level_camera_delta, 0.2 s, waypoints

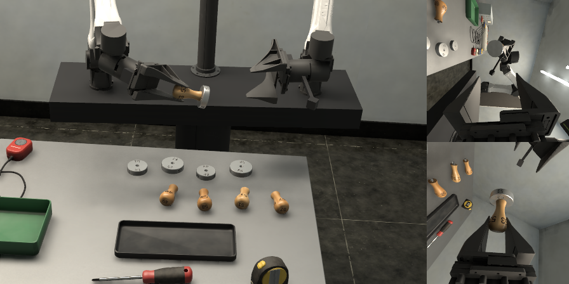R -30 796 1441, 83 14 -53, 31 -92 23, 33. L 138 797 1503, -99 0 -15, 3 -98 -20, 75. Camera 1035, 3 54 84, 100 -5 0

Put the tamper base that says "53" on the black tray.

R494508469496499515496 L502500501500502500500
